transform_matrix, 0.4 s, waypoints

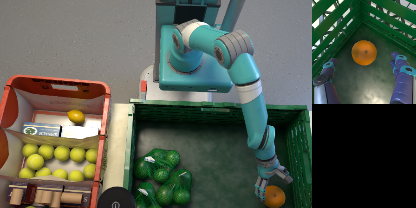R 561 285 863, 51 39 -77, 62 -79 0, 103, tips 0 -59 122, 10 58 123, -10 58 123. Camera 693 -106 1875, -37 0 -93, -4 100 1
matrix: 0.602 0.616 0.508 0.561 0.474 -0.788 0.394 0.285 0.643 0.003 -0.766 0.863; gripper: 0.103; thumb: 0.000 -0.059 0.122; index: 0.010 0.058 0.123; middle: -0.010 0.058 0.123

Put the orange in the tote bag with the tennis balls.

matrix: 0.602 0.617 0.508 0.565 0.473 -0.787 0.395 0.288 0.643 0.003 -0.766 0.853; gripper: 0.100; thumb: 0.000 -0.057 0.122; index: 0.010 0.056 0.123; middle: -0.010 0.056 0.123
